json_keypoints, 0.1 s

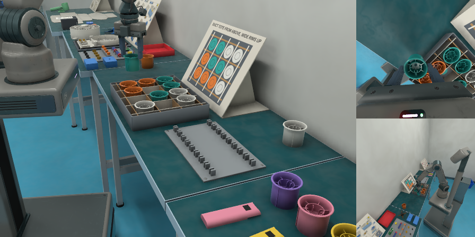R 379 183 898, 0 1 -100, 87 -49 0, 62. Base. Camera 423 -1113 1236, 9 90 -43, 99 -10 -1
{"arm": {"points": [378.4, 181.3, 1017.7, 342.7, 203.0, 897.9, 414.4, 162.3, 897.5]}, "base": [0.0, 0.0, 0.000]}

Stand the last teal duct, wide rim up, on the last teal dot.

{"arm": {"points": [403.2, 130.3, 1016.6, 373.0, 148.7, 896.7, 434.2, 113.9, 896.6]}}
